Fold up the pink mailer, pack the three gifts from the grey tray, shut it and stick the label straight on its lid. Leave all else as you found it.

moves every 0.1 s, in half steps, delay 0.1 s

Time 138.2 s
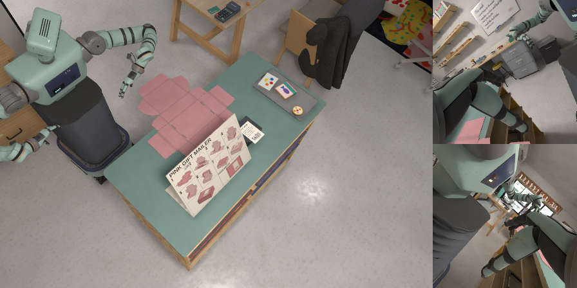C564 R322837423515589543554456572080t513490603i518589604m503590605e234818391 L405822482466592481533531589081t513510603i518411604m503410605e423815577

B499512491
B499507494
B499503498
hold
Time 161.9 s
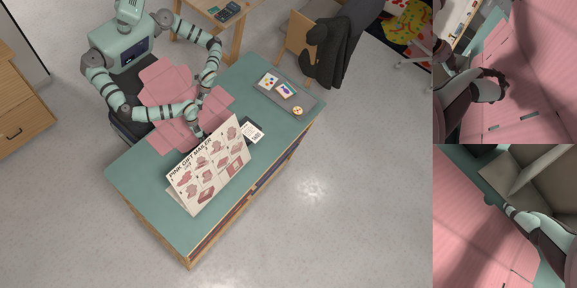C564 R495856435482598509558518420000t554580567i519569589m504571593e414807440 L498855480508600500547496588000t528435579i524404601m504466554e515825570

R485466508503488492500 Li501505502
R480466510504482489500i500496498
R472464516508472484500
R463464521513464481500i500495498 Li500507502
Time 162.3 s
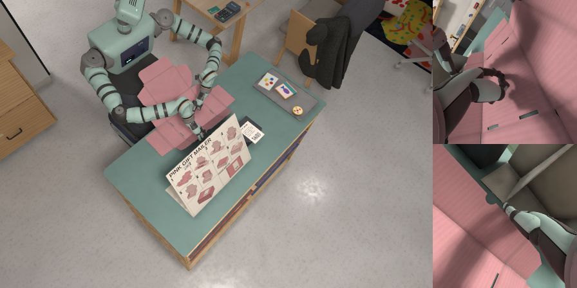C564 R492850437488599510567516428000t554580567i520570589m504571593e409805436 L498856480507600499547498588000t528435579i525403600m504466554e515825571

R457472528515458480500 Li500507503
R453482533515458482500i500495498 Li500508503
R455492533513470487500i500495498
R461504533508486494500i500494498 Li500509503
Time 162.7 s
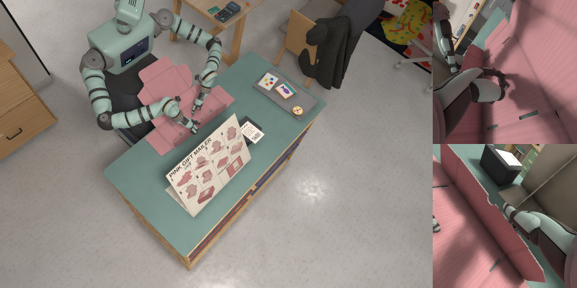C564 R483845444498598518587511452000t554580567i519569588m504571593e393808428 L498856480507600499547498588000t528435579i525404600m504466554e515826571

R470510528
R478510520i500495499
R488506511i500496500 Li499511504
Li499512505
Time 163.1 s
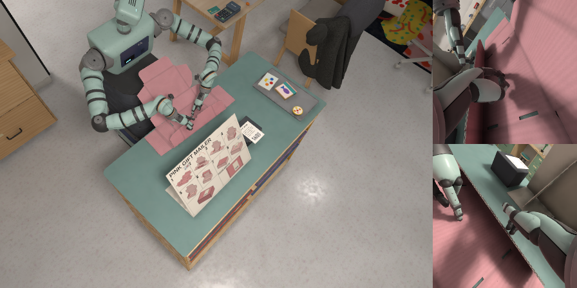C564 R477847449498598520589510456000t554580567i519567587m504571593e387810427 L498856480507600499547498588000t528435579i525404600m504466554e515826571

R500500500500500500500 Li498513505
Ri500497500 Li498512504
Li498513504
Li498514504
R501498498i500498501 L501516503
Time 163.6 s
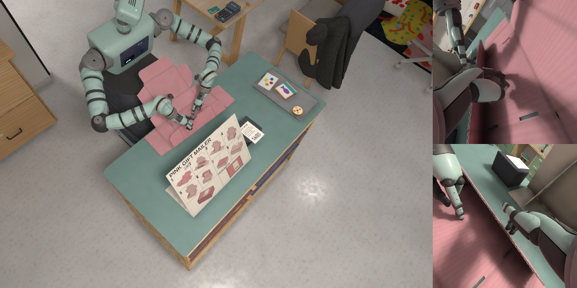C564 R477847449499598520589510456000t554580567i519566587m504571593e386811427 L497856480507600499547498588000t528435579i525405601m504466554e515826571

R514492490503506497500i500499501
R530488485504514493500 Li498514505
R544494500508524484500
R552502520511532474500i500501500 Li498515505
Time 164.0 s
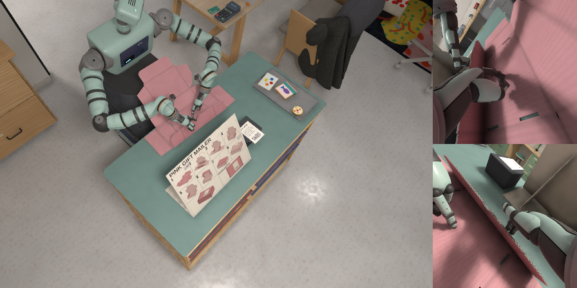C564 R481845448504597522586508450000t554580567i519566588m504571593e388811427 L497856480507600499547498588000t528435579i524405601m504466554e515826570

R553504530515536469500 Li498516505
R552504534515538467500
R552508532515536469500
R547512528511532472500
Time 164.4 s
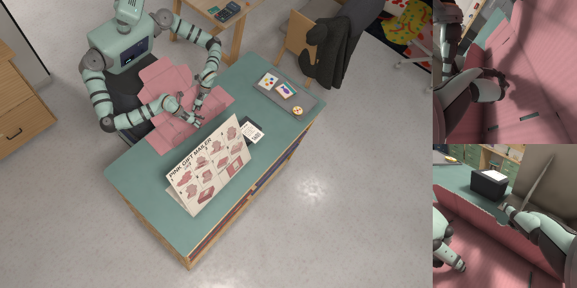C564 R494846454532590528570497429000t554580567i519567588m504571593e393818431 L497856480507600499547498588000t528435579i525405601m504466554e515826570

R532520519508522482500
R515528507503510492500i500500499 Li498517505
R506530500501504498500
R503528499
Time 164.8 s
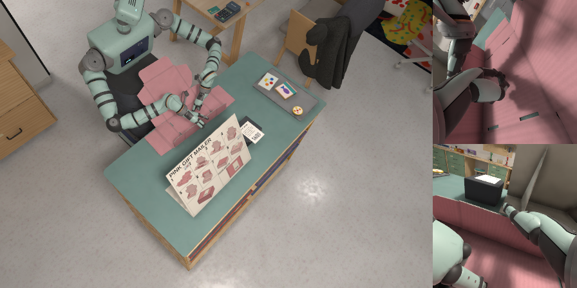C564 R500851457545585527560493420000t554580567i519567588m504571593e397826436 L497856480507600499547498588000t528435579i525405601m504466554e515826570

R500522500
Ri500501501
Li499518504
Rm501499500
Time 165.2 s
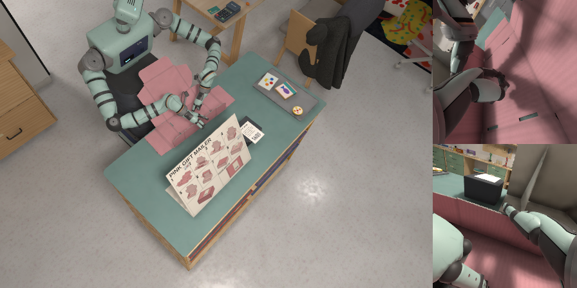C564 R500852457545586525560491420000t554580567i519567588m504571593e397828437 L497856480507600499547497588000t528435579i524405601m504466554e515826570

L504514501i499519504
L504494501i499521504
R504518501507500498500 L506472506508502496500
R502518501 L516448522502506501500i498517502
